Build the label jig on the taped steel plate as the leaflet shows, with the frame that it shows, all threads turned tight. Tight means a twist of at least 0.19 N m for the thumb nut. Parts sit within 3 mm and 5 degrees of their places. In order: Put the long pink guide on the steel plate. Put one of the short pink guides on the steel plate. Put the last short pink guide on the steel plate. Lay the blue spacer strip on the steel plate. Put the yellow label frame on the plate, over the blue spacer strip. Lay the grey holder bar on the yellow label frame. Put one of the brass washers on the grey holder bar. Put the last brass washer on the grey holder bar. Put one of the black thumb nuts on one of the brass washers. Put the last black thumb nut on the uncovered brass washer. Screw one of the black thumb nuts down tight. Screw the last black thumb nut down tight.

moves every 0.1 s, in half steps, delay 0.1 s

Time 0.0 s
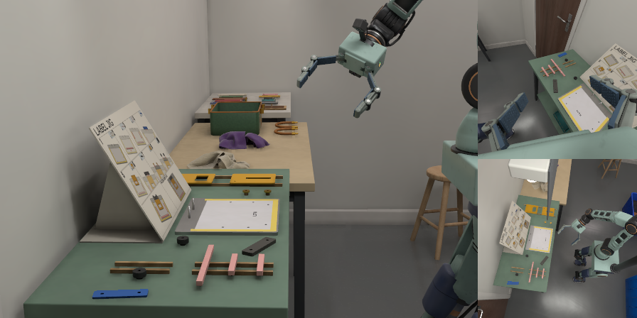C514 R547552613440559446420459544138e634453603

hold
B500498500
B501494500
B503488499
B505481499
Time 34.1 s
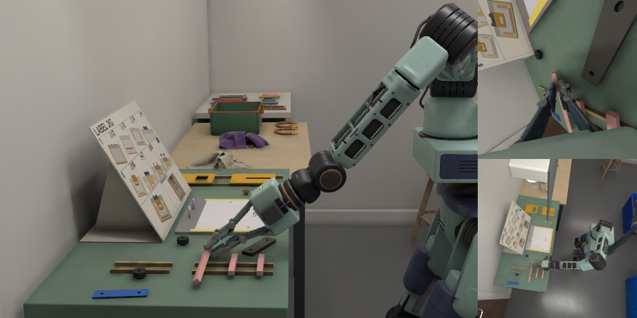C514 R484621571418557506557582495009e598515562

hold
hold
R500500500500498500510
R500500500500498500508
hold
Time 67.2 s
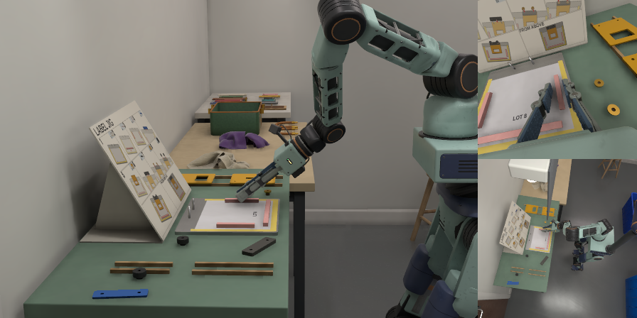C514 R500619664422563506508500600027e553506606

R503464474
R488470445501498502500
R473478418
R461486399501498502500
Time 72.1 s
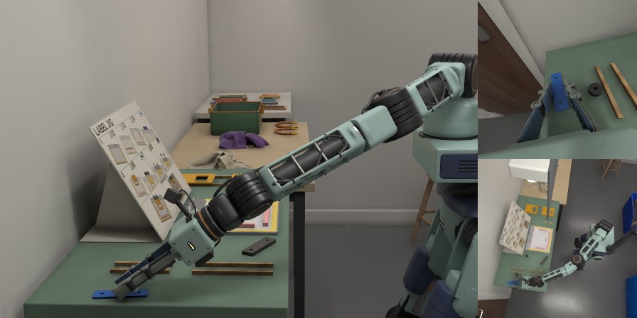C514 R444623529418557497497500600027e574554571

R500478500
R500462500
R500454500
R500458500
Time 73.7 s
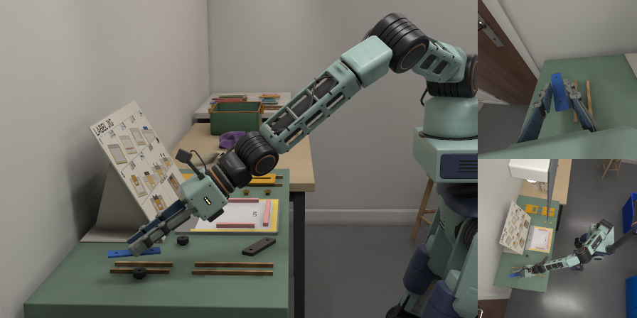C514 R450609547420557480475499597027e575519573

R526486601499458498500e432414627
R519494605499460498500e434440633
R513496613499460498500e435460639
R513496619499458498500e444476632
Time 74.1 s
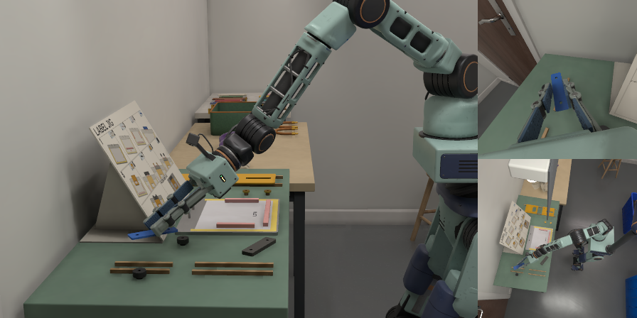C514 R456606568429557457448499585027e561499598

R514498621501458498500
R512502622501458498500
R513504619501460498500
R512506624502460499500e464532596
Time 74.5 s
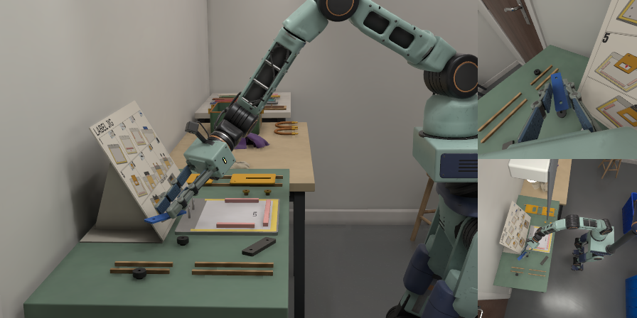C514 R460605592447557437424500565027e552496623

R512508622500460500500e465546590
R514510621500458500500
R514510617502458499500
R516510616502460499500
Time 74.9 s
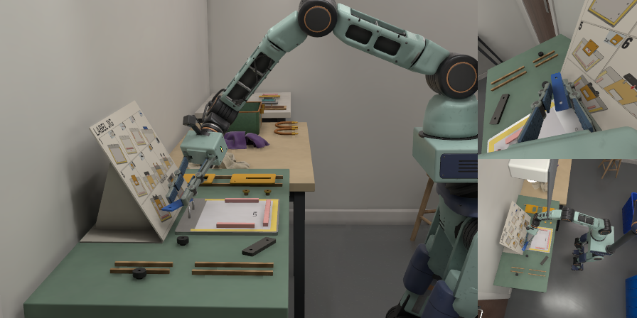C514 R463606618469557424407500538027e544505642

R517512610500462500500
R515516592500468500500
R511518572500476500500
R506516542500486500500
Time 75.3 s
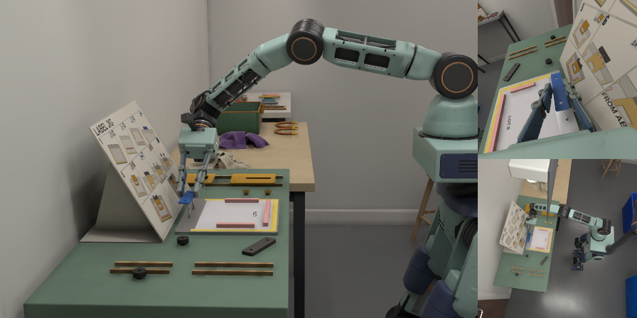C514 R466609640490558419401500512027e540522658

R501514518500494500500
hold
R500502500
R500500500
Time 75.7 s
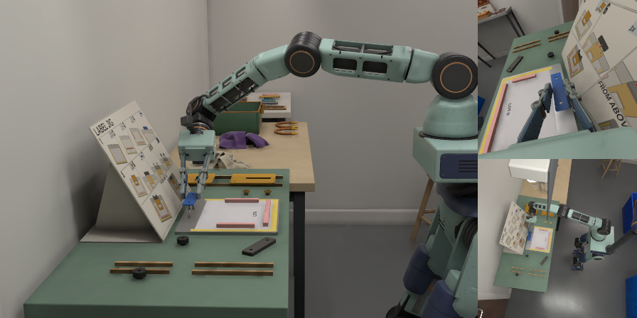C514 R467611644494558418400500508027e539530664

hold
hold
R500502500
R499506502
R499508502
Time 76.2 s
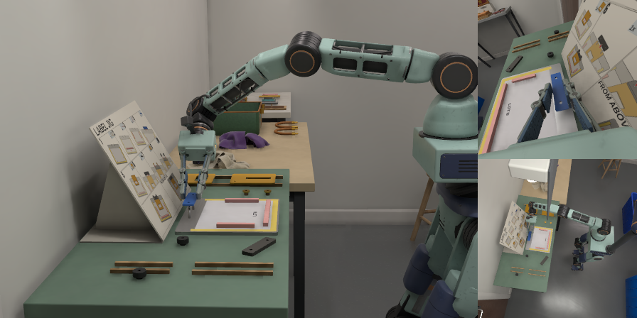C514 R467612644494558419400500508027e539530664

R499508502
R500510500
R500510500
R500512500
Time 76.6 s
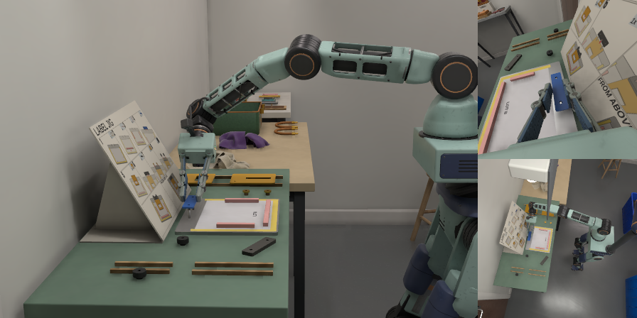C514 R467614644493558419400500508027e539532664

R500510500
R500512500
R500510500
R500500500
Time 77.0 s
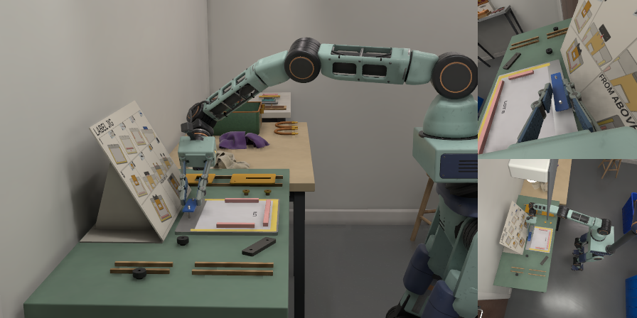C514 R467616644493557418400500508027e539534665

hold
hold
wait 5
R501502502
hold
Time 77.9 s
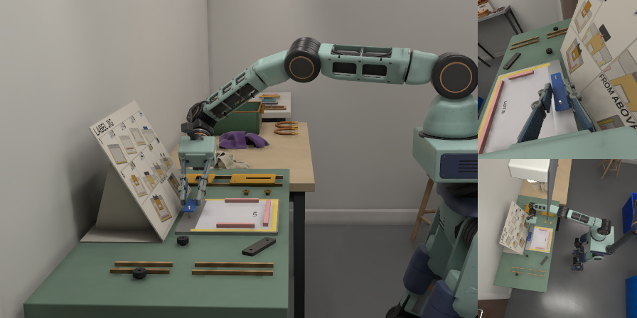C514 R467616644493558418400500508027e539533665

hold
hold
R498498499
hold
R499500496
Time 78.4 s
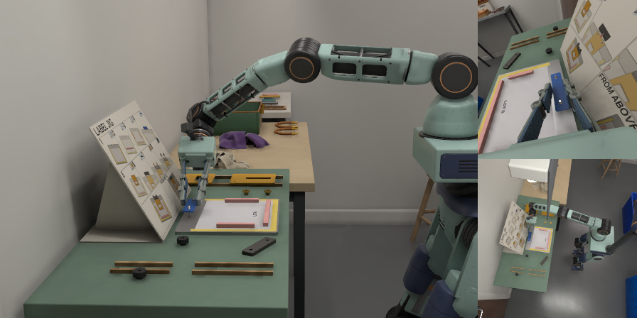C514 R467616645494558419400500508027e539534665

hold
R501500498
hold
R502500499
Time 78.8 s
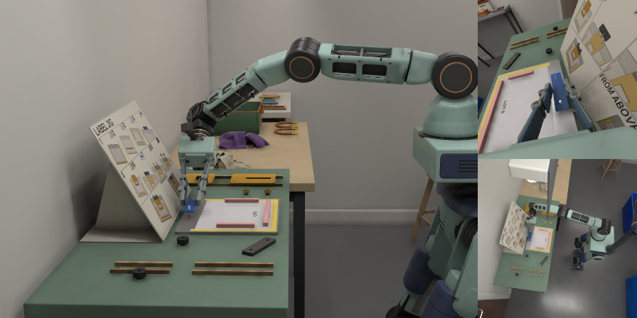C514 R467616644493558419400500508027e539533664

hold
hold
R500502500
R500504500
R500506500
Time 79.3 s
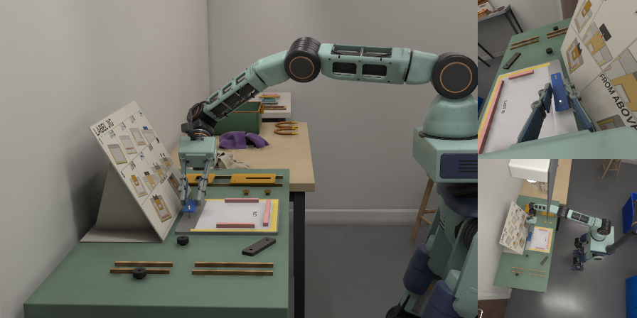C514 R467616644493558419400500508027e539533664

R500508500
R500512500
R499512498
R499512498
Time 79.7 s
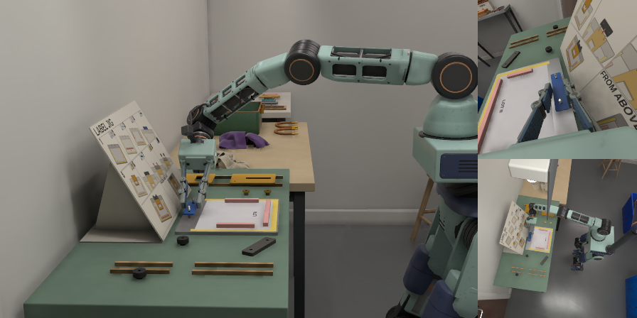C514 R467618644494558419400500508027e539535665

R499512498
R500512500
R500510500
R500508500
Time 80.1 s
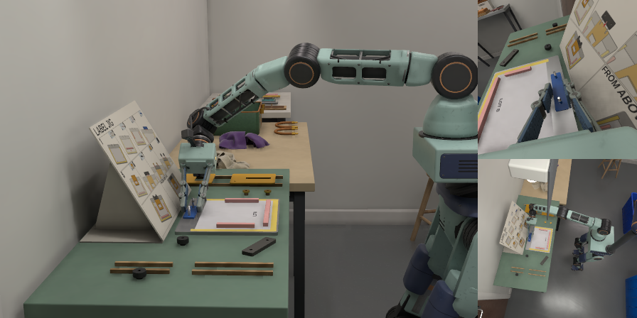C514 R467620644494558418400500508027e539537665

hold
hold
R499502498500498500510
R499500498500498500509
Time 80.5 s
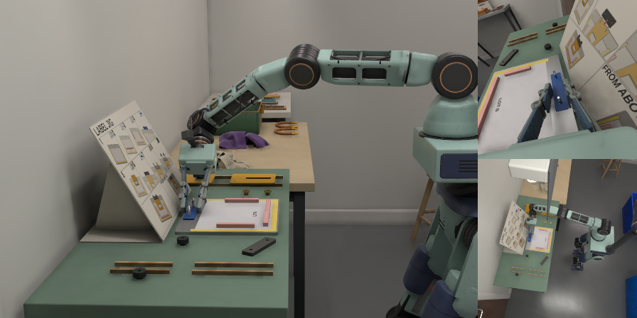C514 R467621644494557418400500508027e539538665

R500500500
hold
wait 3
R499492502
R500482506
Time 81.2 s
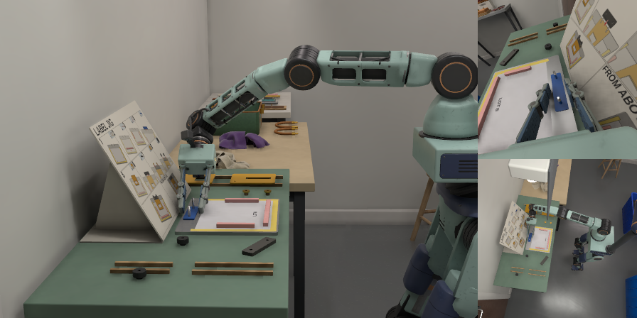C514 R467621644494557418400500507036e539538665

R502466512
R502454520500502500500
R500450534500510500500
R500458548500520500500
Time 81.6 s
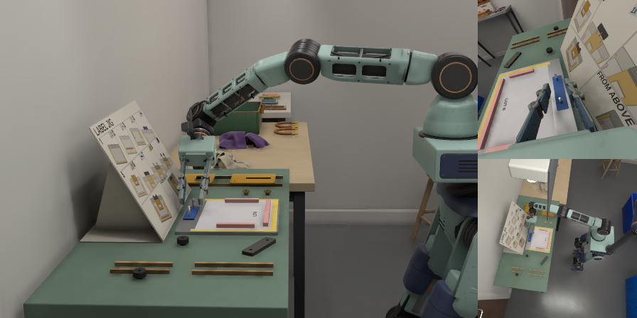C514 R467614647493557418400500508036e539533666

R499470567500534500500
R498482584500546500500
R499490594502552499500
R499494601502554499540
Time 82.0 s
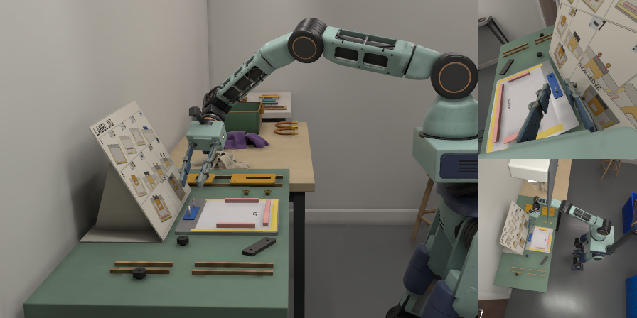C514 R467607660474557422405500531036e543520669

R498496599502556499540
R498498599502556499540
R498500597501554498540
R498502597499556498540
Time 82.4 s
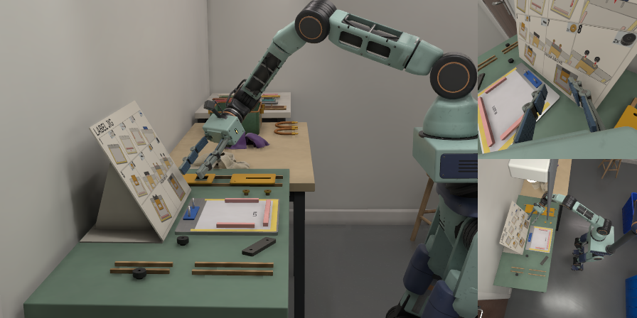C514 R466606682445558440426500567060e548509673

R493504594500556500540
R486506592502554499500
R476510587501552498500
R467512583501552498500
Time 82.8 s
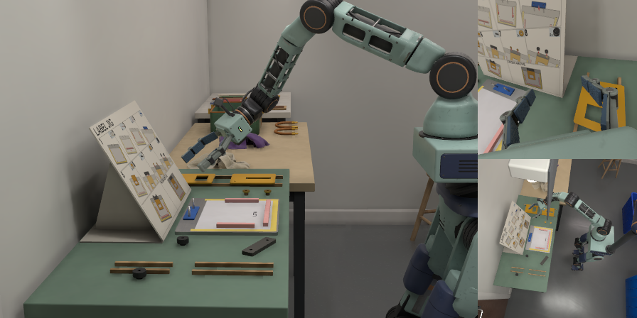C514 R465607703426559467460500592114e551504675

R461514577502550499500
R461512570502546499500
R469508551502536499500
R480506531500522500500
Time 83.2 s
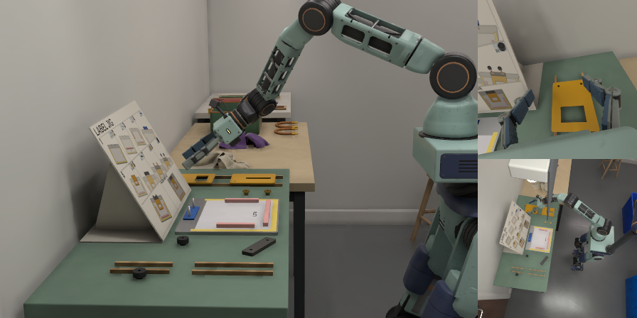C514 R457610720420560496496500600114e550506673

R489502512500510500500
hold
hold
hold
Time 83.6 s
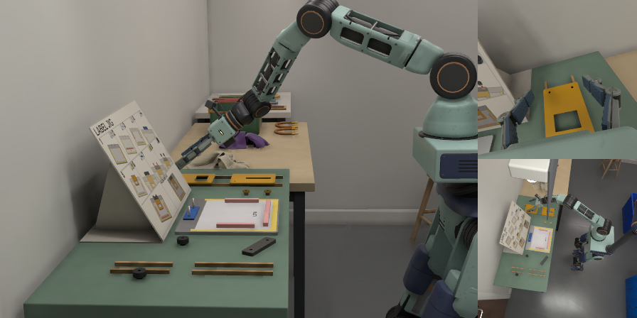C514 R454611724420560505506501600114e549507672

R496508501
R490518503501502502500
R484530503
R482536501500502500500
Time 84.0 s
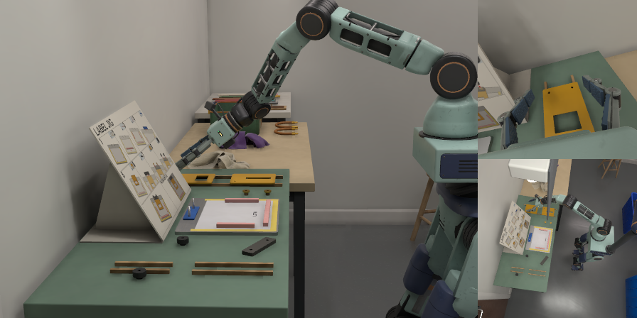C514 R454613725420560505507500600114e548509672

R484534503
R488528502
R492524500
R494516500
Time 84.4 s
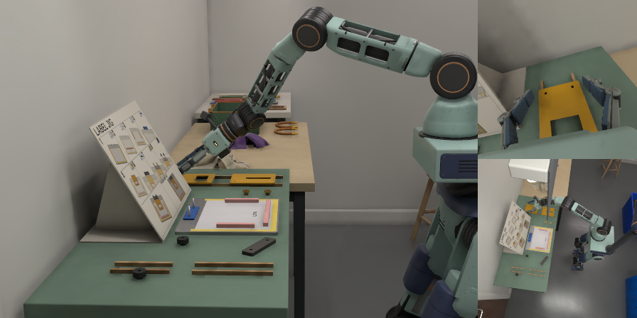C514 R450620725420560506508500600114e546516673

hold
R500502500
R500500500500500500460
R500500500500500500460
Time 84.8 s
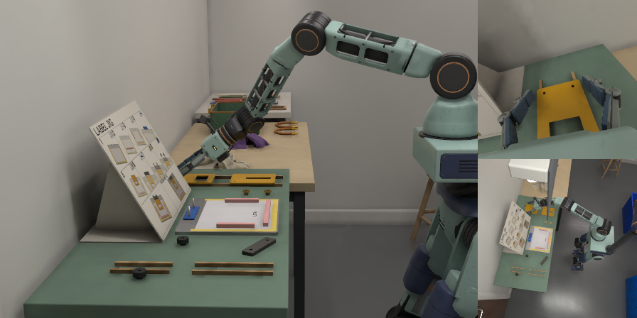C514 R449622725420560506508500600114e545518674

R500500500500500500460
R500500500500500500460
R500500500500500500490
R500500500500500500490
